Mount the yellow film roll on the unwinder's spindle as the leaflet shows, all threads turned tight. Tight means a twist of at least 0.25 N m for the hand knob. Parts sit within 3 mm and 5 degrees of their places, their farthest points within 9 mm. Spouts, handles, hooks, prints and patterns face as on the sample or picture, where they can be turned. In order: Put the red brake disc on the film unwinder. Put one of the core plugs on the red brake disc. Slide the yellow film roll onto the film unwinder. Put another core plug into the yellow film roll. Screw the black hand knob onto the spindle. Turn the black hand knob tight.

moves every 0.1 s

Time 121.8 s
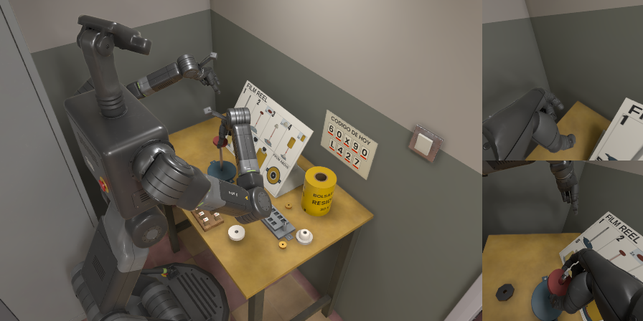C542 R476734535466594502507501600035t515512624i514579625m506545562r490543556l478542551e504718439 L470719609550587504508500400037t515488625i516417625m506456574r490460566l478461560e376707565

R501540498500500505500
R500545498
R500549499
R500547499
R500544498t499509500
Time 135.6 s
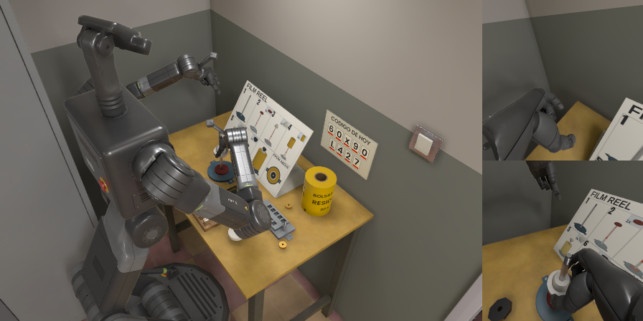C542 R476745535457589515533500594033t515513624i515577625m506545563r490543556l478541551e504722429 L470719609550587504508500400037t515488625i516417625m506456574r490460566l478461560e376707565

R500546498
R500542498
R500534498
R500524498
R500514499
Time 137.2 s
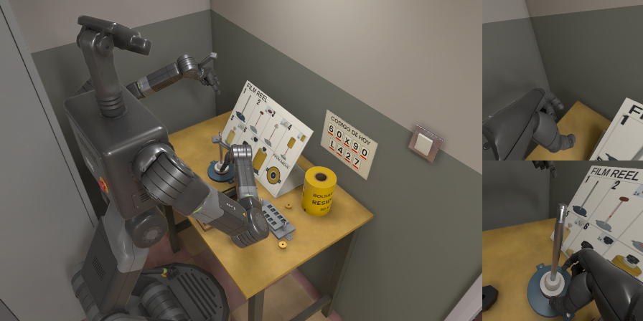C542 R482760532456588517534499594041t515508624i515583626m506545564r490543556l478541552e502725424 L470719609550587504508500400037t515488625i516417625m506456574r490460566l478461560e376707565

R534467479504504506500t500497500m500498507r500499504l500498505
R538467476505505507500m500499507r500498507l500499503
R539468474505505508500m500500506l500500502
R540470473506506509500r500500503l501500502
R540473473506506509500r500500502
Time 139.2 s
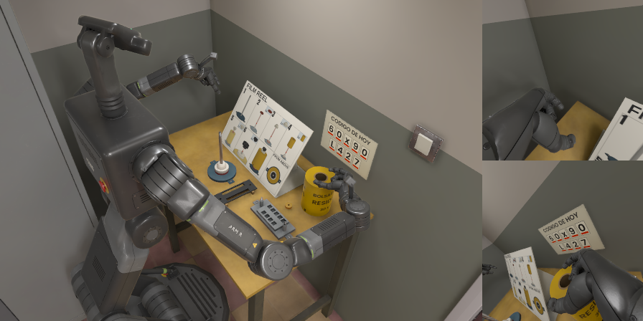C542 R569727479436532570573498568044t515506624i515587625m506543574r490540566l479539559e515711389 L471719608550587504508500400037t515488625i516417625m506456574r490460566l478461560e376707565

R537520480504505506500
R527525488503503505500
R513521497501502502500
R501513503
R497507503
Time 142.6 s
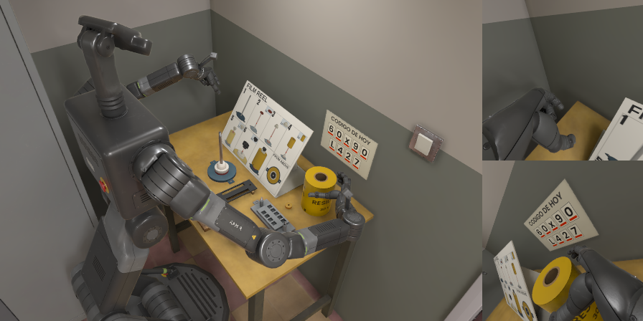C542 R568743487437526573576500565096t515471613i521623613m504623615r488622612l471619590e513716401 L471719609550587504508500400037t515488625i516417625m506456574r490460566l478461560e376707565

R490502510t500503502i500495504m500496504r500495504l501496504
R493501507t500503501i500494504m500495504r500495504l500495505
R496500503i500494504m500495503r500495504l500495505
R498499501t500503502i500494504m500494504r500494504l500495504
Rt500504502i500495503m500494503r500493504l500495504
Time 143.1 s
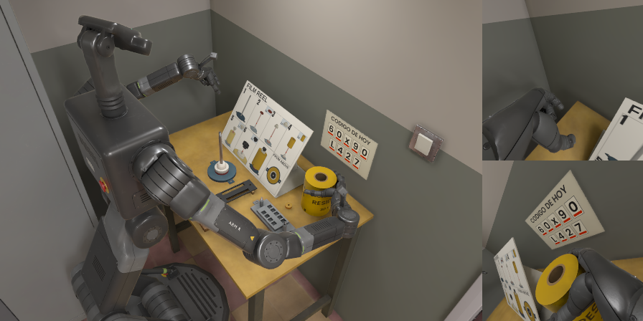C542 R566744490437526573576500565096t515475616i521615619m504615620r488614618l472610599e512718402 L471719608550587504508500400037t515488625i516417625m506456574r490460566l478461560e376707565

Rt500504502i500495503m500495503r500493503l500494504
Rt500504502i500499500m500495503r500493503l500493505
Rt500503503m500496503r500494501
Rt500503503m500495503r499500500
Rt500503502i500501500m500494502r500501500
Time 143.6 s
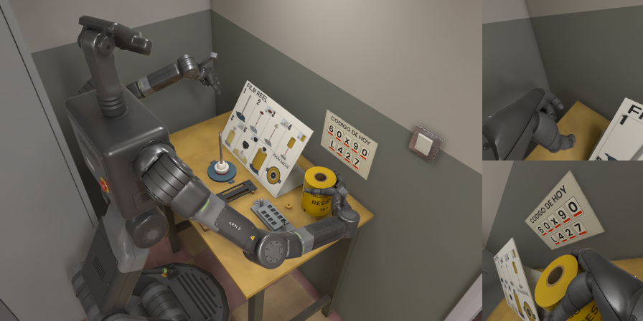C542 R566744490437526573576500565096t515481620i521613619m504608625r487608621l472601604e512718402 L471719608550587504508500400037t515488625i516417625m506456574r490460566l478461560e376707565

Rt500507503m500498500l500501499
Rt500507503m500499500
Rt500512503i500495502m500495501r500498501l500502499
Rt500524505i500488504m500490502r500496501
Rt500535504i500483504m500487501r500494502l499502499
Rm500485501r500493502
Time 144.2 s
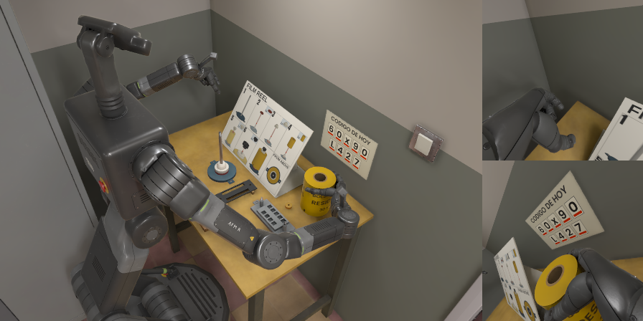C542 R566744490437526573576500565096t515488622i521608621m504608625r488607622l472603603e512718402 L471719608550587504508500400037t515488625i516417625m506456574r490460566l478461560e376707565

Rt500531503i500488503m500484501l500499501
R500498501
R500492500i500488504
R499484500l500502499e503495491
R498470500e504493484
R496458499t503529503i501486504m502482502r502491502l500501500
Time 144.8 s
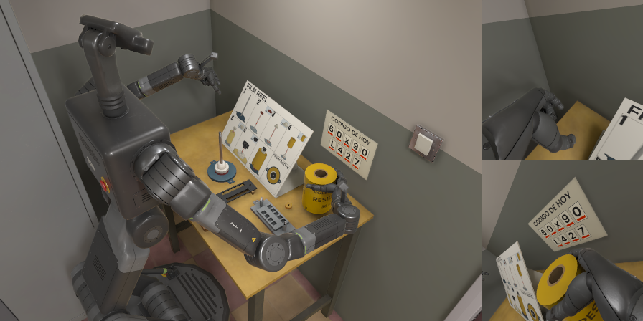C542 R566737490437526573576500565096t512490623i520611620m503610624r486609621l472604602e512717398 L471719609550587504508500400037t515488625i516417625m506456574r490460566l478461560e376707565

R491449498501501500500r502491502l500498501
R486446498
R481445500500502500500t505528503l499499500
R477449501
R472452502501502500500l499501499e502484473
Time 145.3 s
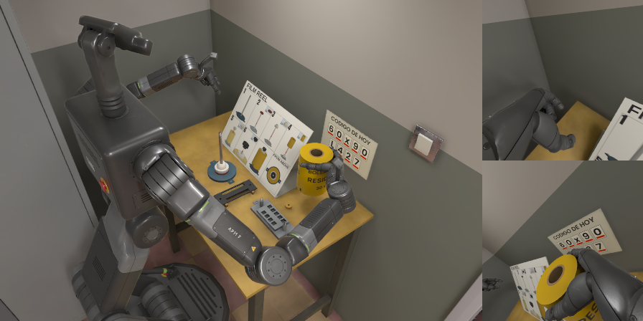C542 R559715490439527575578501563096t514490623i520611620m503609625r486609621l471603603e513711385 L471719608550587504508500400037t515488625i516417625m506456574r490460566l478461560e376707565

R468453503
R463458504500501500500t503527503l501503499
R461460506500502500500
R458465508
R456468510501502500500m502481502l500498501
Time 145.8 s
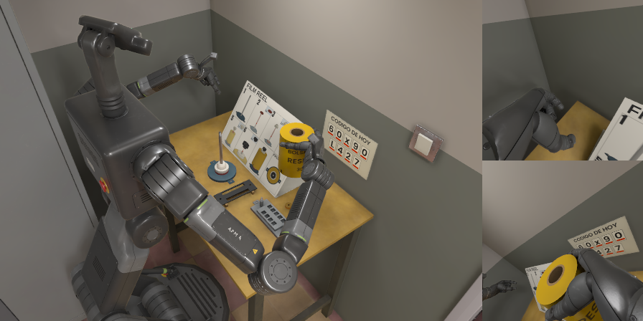C542 R541696493442526577580501560096t514490623i520610620m503609625r487609621l472606601e514701373 L471719608550587504508500400037t515488625i516417625m506456574r490460566l478461560e376707565

R454472513501502500500
R453475515501502500500
R453478517500502501500
R453481518500502501500t504526503i500486504l500501499
R453485521
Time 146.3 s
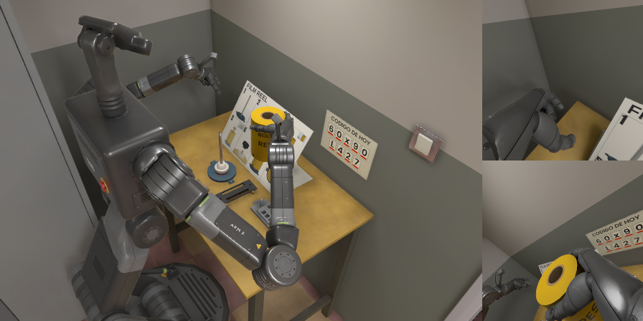C542 R515684502445526579582501557096t514490623i520610621m503609625r487608621l472604602e517700375 L471719608550587504508500400037t515488625i516417625m506456574r490460566l478461560e376707565

R454487523501502500500
R455490525
R456491527501502500500
R457495528500502500500
R458497530500502500500
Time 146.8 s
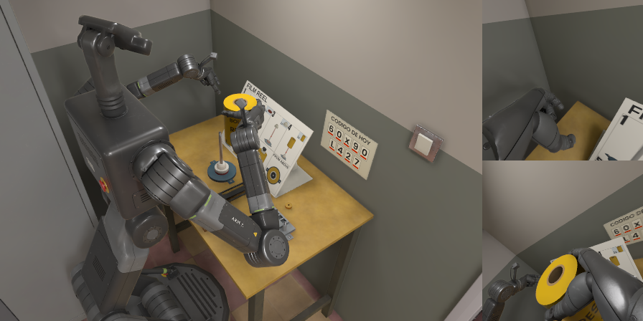C542 R493682517448526581584501554096t514489623i520610621m503609625r487608621l472605601e513716400 L471719609550587504508500400037t515488625i516417625m506456574r490460566l478461560e376707565

R460500531
R463502532500501499500
R469504529
R475506525501501500500t502525503m502481502r501491502l500501500
R484506516
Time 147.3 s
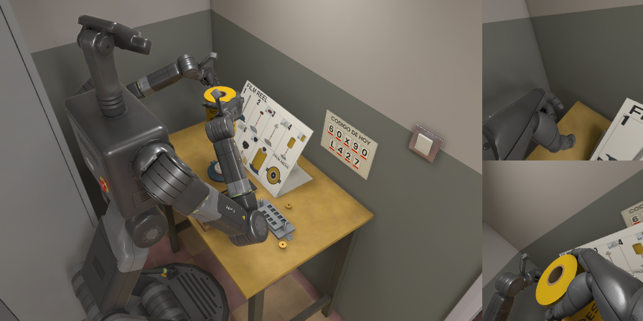C542 R477685533449526582585501552096t514489623i520610621m503609625r486608621l472606601e501726424 L470719609550587504508500400037t515488625i516417625m506456574r490460566l478461560e376707565

R491504508e493503509
R497501502r502491502l500498501
R500500499
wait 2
R499497498t503524503m502480502l500501499
hold
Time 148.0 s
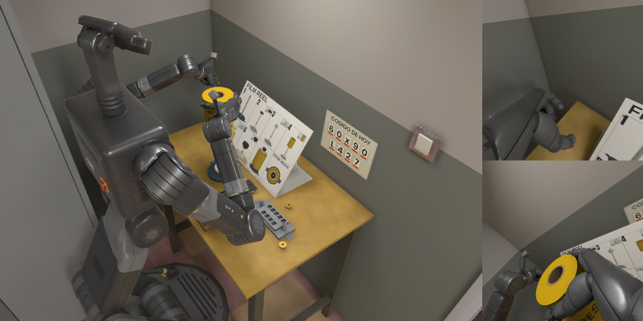C542 R475687535449525582585501552096t514489623i520610621m503609625r486608621l472605602e499727425 L470719609550587504508500400037t515488625i516417625m506456574r490460566l478461560e376707565

hold
hold
hold
R500497497
hold
R500496497
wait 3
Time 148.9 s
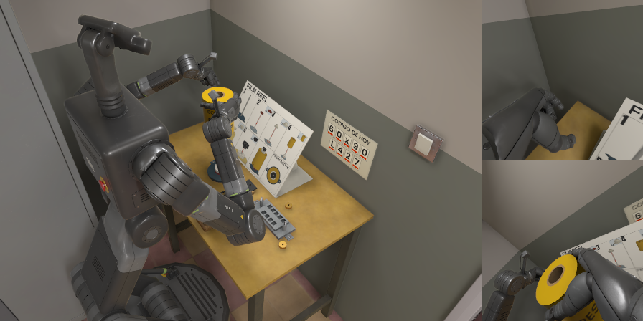C542 R475687534449525582585501552096t514489623i519610621m503609625r486608621l472605601e499727425 L470719609550587504508500400037t515488625i516417625m506456574r490460566l478461560e376707565

R500500498
R500503497
R501509497501499500500
R501514497502498500500
R500524498502498501500
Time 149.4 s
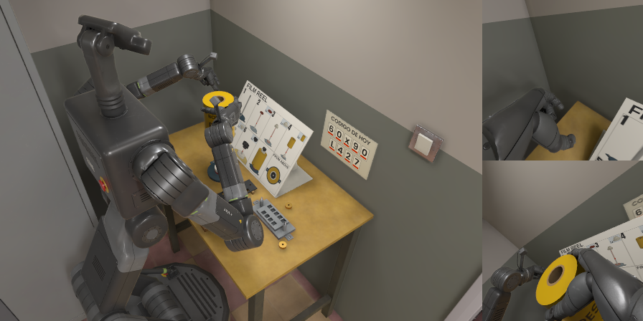C542 R476692534448524582584500554096t514489623i520610621m503609625r486608621l472605601e498728421 L470719609550587504508500400037t515488625i516417625m506456574r490460566l478461560e376707565

R500530498501498501500e492508478
R500537498t502523503m502479502r501490503e490508477
R500540498e487509477
R499544498501500500500e484510479
R499543498e484509482
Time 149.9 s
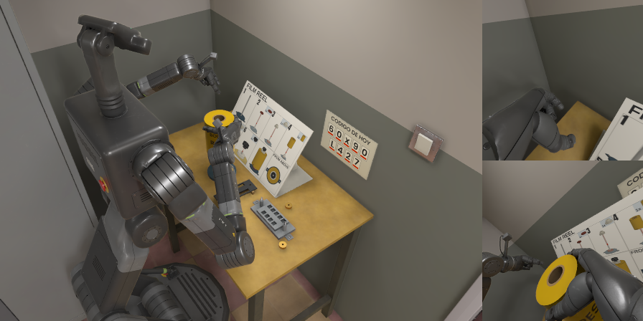C542 R476714534447523581584500555096t514489623i519610621m503609625r486608622l472605601e492733410 L470719609550587504508500400037t515488625i516417625m506456574r490460566l478461560e376707565

R500539498e486507486
R500532498e488505490
R500521498e492503494
R499512498
R499504498
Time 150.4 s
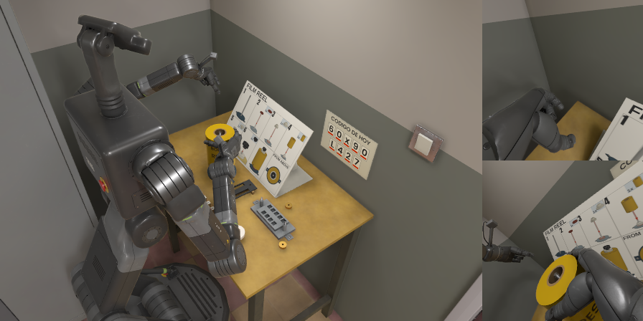C542 R476728534447523581584500555096t514489623i519610621m503609625r486608622l472605601e486735405 L470719609550587504508500400037t515488625i516417625m506456574r490460566l478461560e376707565

Rr502489502
hold
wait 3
R500496499
hold
hold
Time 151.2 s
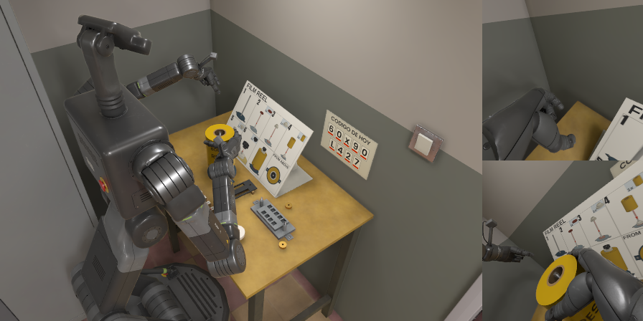C542 R476728534447523581584500555096t514489623i519610621m503609625r486607621l472605601e486736405 L470719609550587504508500400037t515488625i516417625m506456574r490460566l478461560e376707565

hold
R500498498
R500500499
R501502499501500499500
R500502499
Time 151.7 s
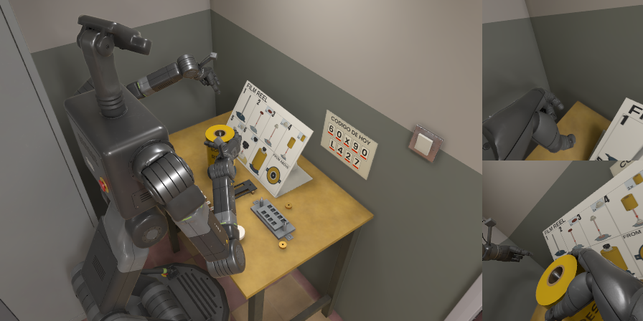C542 R476730534447523581584499555096t514489623i519610621m503608625r486607621l472605601e485736405 L470719609550587504508500400037t515488625i516417625m506456574r490460566l478461560e376707565

R500502499
R500502498
R500502498
R500502498
R500503498
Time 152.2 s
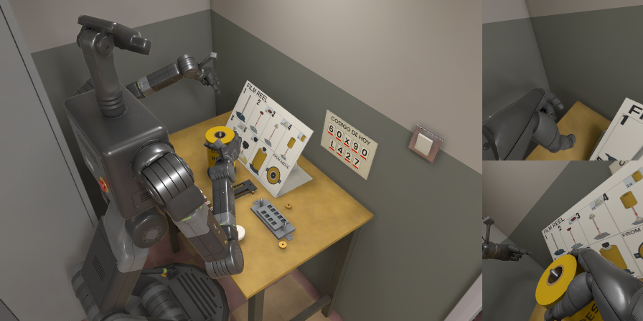C542 R476732534447523582584499555096t516489623i520610621m503608625r486607621l472605601e484736405 L470719609550587504508500400037t515488625i516417625m506456574r490460566l478461560e376707565

R500504498t500524503
R500505498
R500505499
R500505499
R500506499
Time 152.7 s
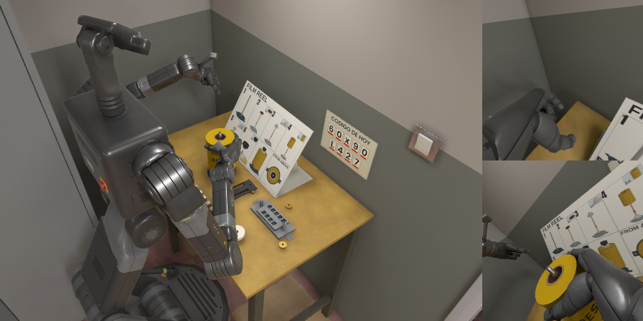C542 R476734534447523581584499555096t516489623i520610621m503608625r487607621l472605601e483736404 L470719609550587504508500400037t515488625i516417625m506456574r490460566l478461560e376707565

R500506499t498524503
R499505499
R500505500500500501500
hold
R500499499500500500500t496525503
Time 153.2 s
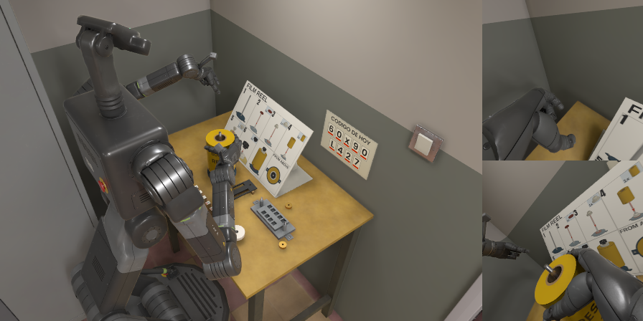C542 R476735534447522582584498555096t517489623i521609621m504608625r488607621l472605601e483737404 L470719608550587504508500400037t515488625i516417625m506456574r490460566l478461560e376707565

hold
R500499500
R500499500500500501500
Rt495525503
hold
R500500500t497516503i500492503m501487502r501493502
R500499500500500501500t500504501i500498501m500497501r500498501
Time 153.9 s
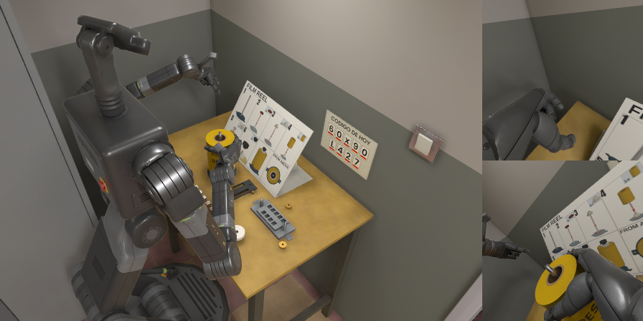C542 R476735534447523582584498555096t516488623i521610621m504608625r487607621l472605601e483737404 L470719609550587504508500400037t515488625i516417625m506456574r490460566l478461560e376707565

Rt501500500i500501500m500501500r500501500l500501500
Rt501499500i500501499m500501499r500501499l500502499
Rt501499500i500501499m500502499r500502498l500502498
Rt500499500i500502498m500502498r500502498l500503498
R502498497t500496498i500508494m500506495r500507496l500507495
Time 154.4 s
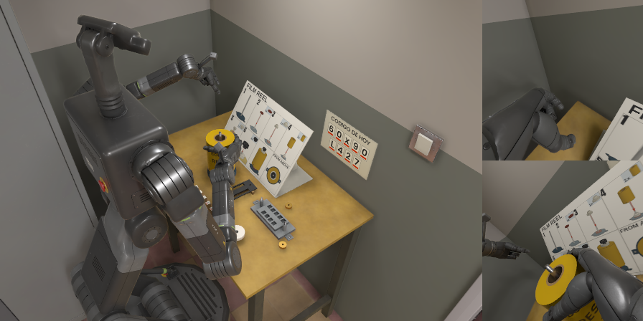C542 R476735534447523582584499555096t516484622i521613619m503611624r487610620l472608599e483737404 L470719609550587504508500400037t515488625i516417625m506456574r490460566l478461560e376707565

R506497491t499488493i500515489m500509493r500508495l500510492
R513497484499499498500t500482488i500515490m500509493r501511492l499512489
R521499474496498496500t498488492i500510493m501508494l499508492
R527501466493496494500t497496496r500506496l499503497
R528503460491495492500t500502500i500500499l500499501
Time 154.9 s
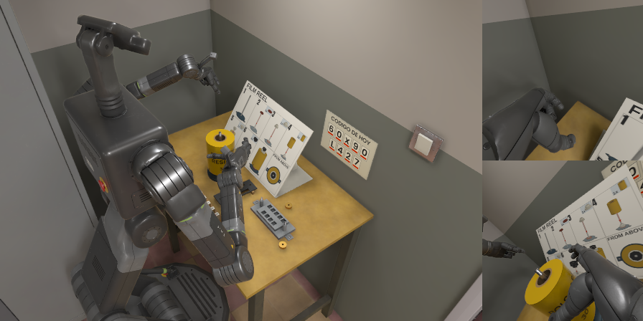C542 R483735525446529579582498557096t514468612i521629608m504623615r488622611l471621588e493730395 L470719609550587504508500400037t515488625i516417625m506456574r490460566l478461560e376707565

R526504459490494490500t501502501i500498502
R523505459489494490500i500497503e540455468
R520505460489494490500i500496504e535453470
R517506460489494489500i500495504e528454472
R514507459489493489500
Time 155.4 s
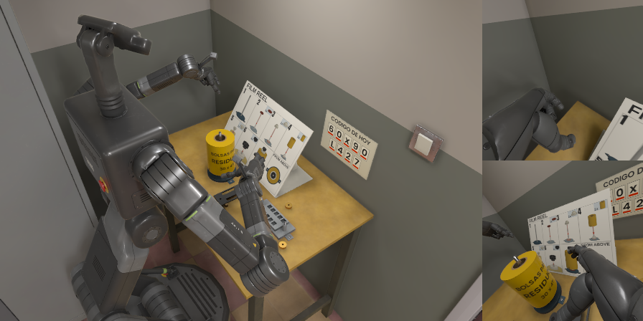C542 R495739503446553565575495566096t515470613i521625612m504624614r487624611l471620590e512708378 L470719609550587504508500400037t515488625i516417625m506456574r490460566l478461560e376706565

R511507459489493489500
R509507459488493489500
R506508459488494489500
R504509458488494489500
R500510457489493490500
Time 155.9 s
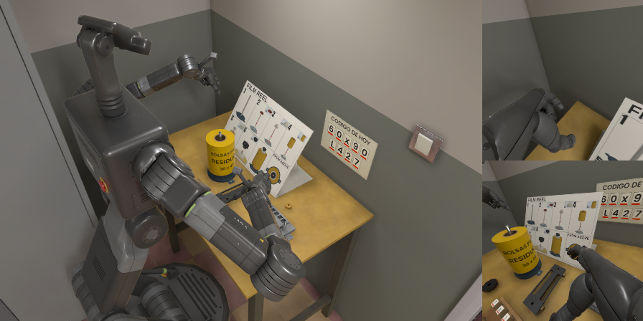C542 R499744481453575546567496575096t515470613i521623613m504624614r487624611l471620590e517689366 L470719608550587504508500400037t515488625i516417625m506456574r490460566l478461560e376706565

R497511456489493490500
R494513455490494490500
R491514456490495491500
R489515460491495492500
R489514467493496494500
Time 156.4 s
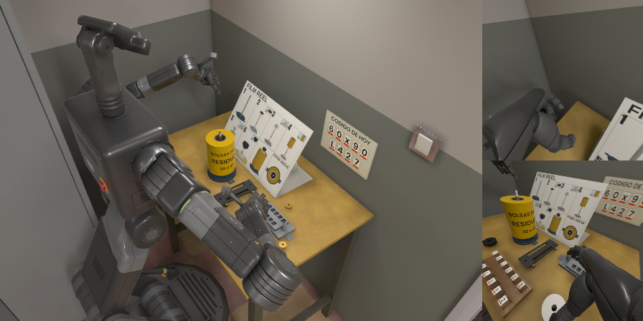C542 R497752459463589527558499581096t515470613i521623613m504624614r487624611l471620590e512677354 L470719608550587504508500400037t515488625i516417625m506456574r490460566l478461560e376706565

R491512478
R494509489
R498506496
R500503500
R500501501
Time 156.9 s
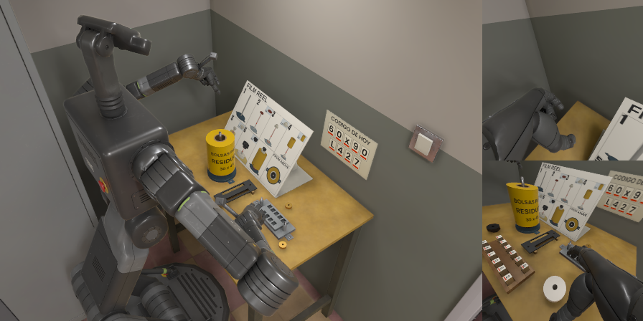C542 R494756452464590524557500582096t515470613i521623613m504624614r487624611l471620590e510676352 L470719608550587504508500400037t515488625i516417625m506456574r490460566l478461560e376706565

hold
hold
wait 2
R500501501
hold
hold
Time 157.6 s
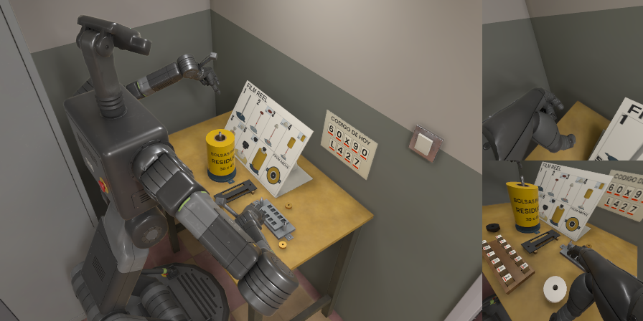C542 R494757453464590524557501582096t515470613i521623613m504624614r487624611l471620590e510677352 L470719608550587504508500400037t515488625i516417625m506456574r490460566l478461560e376706565

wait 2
Rt500502502i499497503m499489503r500497501
Rt503508506i497492507m499455501r500473506l501489509
Rt499513508i495486509m501429479r501430491l504452516
Rt499515508i495485508m502437465r502424464l507425494
Rt500511505m503465462r502448454l507434462
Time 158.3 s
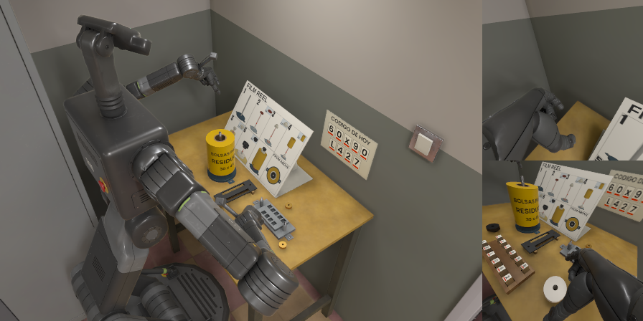C542 R494757453464590524557501582080t515484622i515608623m505550591r489547592l477556598e510677352 L470719608550587504508500400037t515488625i516417625m506456574r490460566l478461560e376706565

Rt500506502r501483468l504466458
Rt500502501r501497485
Rm500499496l500500492
Rt499509501i500497501r501500495l500501495
R500501500t500515502i500491502l500501497
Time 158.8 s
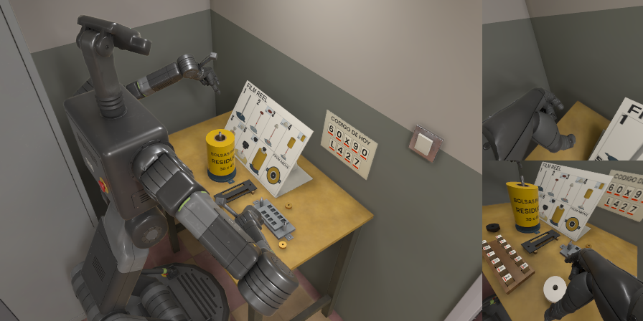C542 R494757452464590524557501582066t515493624i515604624m506544575r490540567l478539560e510677352 L470719608550587504508500400037t515488625i516417625m506456574r490460566l478461560e376706565

R499502500t500515501i500489501
R499504501t500511500i500488500
R498506501500500499500t500504500i500490500
R498507501t500503500i500495500
R498507501t500501500i500497500
